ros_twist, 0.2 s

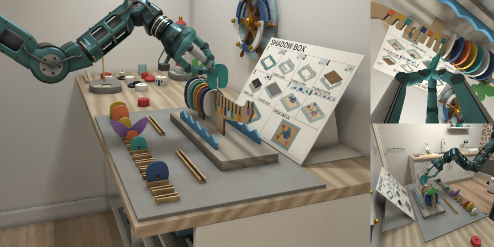R 538 484 214, 52 56 -64, -73 68 0, 1, tips 0 -13 152, 6 3 150, -5 3 151. Base. Camera 970 -478 406, -44 84 -32, 89 47 0

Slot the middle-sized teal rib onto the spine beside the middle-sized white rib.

twist: {linear: {x: -0.006, y: -0.002, z: -0.027}, angular: {x: -0.06, y: 0.02, z: -0.04}}
gripper: {position: 0.022}
thumb: {thumb_x: 0.000, thumb_y: 0.000, thumb_z: 0.000}
index: {index_x: 0.000, index_y: 0.000, index_z: 0.000}
middle: {middle_x: 0.000, middle_y: -0.005, middle_z: 0.005}
cmd_vel: {linear: {x: 0.000, y: 0.000}, angular: {z: 0.00}}
